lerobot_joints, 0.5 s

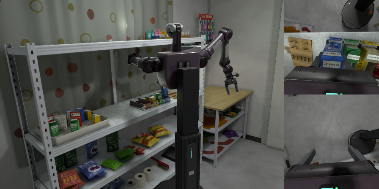R joints 9 137 -75 119 -38 14 78, 73 -593 125, -29 -9 -95, -20 98 -4, 110. L joints 95 9 -99 91 -71 2 12, 455 -84 145, 7 -19 -98, -32 93 -20, 54. Torso joints 936. Base. Camera -1394 811 633, 91 -33 -26, -35 -94 -5
{"right_j1.pos": 9.3, "right_j2.pos": 136.8, "right_j3.pos": -75.3, "right_j4.pos": 119.2, "right_j5.pos": -37.6, "right_j6.pos": 14.0, "right_j7.pos": 78.1, "right_grip.pos": 100, "left_j1.pos": 95.3, "left_j2.pos": 8.6, "left_j3.pos": -98.6, "left_j4.pos": 91.2, "left_j5.pos": -70.7, "left_j6.pos": 2.4, "left_j7.pos": 12.4, "left_grip.pos": 49, "t1.pos": 936.1, "forward.pos": 0.0, "left.pos": 0.0, "turn_left.pos": 0.0}

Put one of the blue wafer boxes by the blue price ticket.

{"right_j1.pos": 9.3, "right_j2.pos": 136.7, "right_j3.pos": -75.3, "right_j4.pos": 119.1, "right_j5.pos": -37.7, "right_j6.pos": 14.2, "right_j7.pos": 78.0, "right_grip.pos": 100, "left_j1.pos": 95.3, "left_j2.pos": 7.3, "left_j3.pos": -99.4, "left_j4.pos": 89.8, "left_j5.pos": -71.0, "left_j6.pos": 2.9, "left_j7.pos": 12.5, "left_grip.pos": 48, "t1.pos": 935.8, "forward.pos": -0.1, "left.pos": 0.1, "turn_left.pos": 0.0}
